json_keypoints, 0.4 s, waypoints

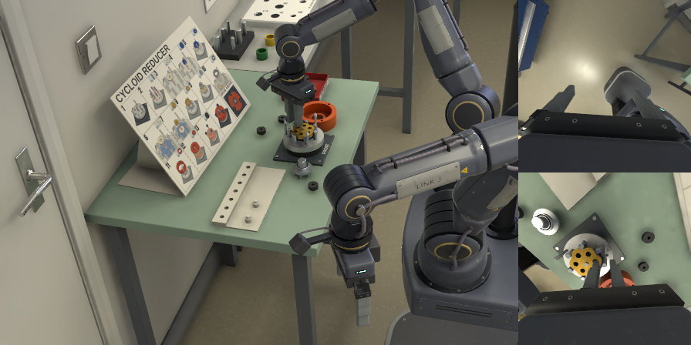R 498 -213 74, 0 0 -100, 86 -51 0, 19. L 202 461 200, 0 0 -100, 47 -88 0, 110. Base. Camera -10 1367 1186, 29 -74 -61, -95 -30 -9
{"right": {"points": [497.5, -213.2, 193.7, 481.2, -203.3, 73.6, 514.4, -223.0, 73.7]}, "left": {"points": [202.1, 461.1, 320.0, 233.1, 403.4, 200.3, 171.6, 517.9, 199.7]}, "base": [0.0, 0.0, 0.000]}

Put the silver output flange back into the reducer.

{"right": {"points": [496.9, -211.4, 214.6, 480.2, -201.5, 94.6, 513.4, -221.1, 94.6]}, "left": {"points": [201.8, 461.1, 320.1, 232.9, 403.4, 200.4, 171.3, 517.9, 199.9]}, "base": [-0.3, -0.1, -0.001]}
